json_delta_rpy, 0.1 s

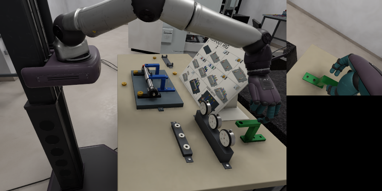R 674 -367 991, 15 10 -98, -12 -99 -12, 29, tips 15 25 125, 24 69 126, 6 69 125, -10 40 66, -21 39 60. Base. Camera 186 -699 1331, 20 81 -55, 98 -22 4

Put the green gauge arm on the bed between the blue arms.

{}
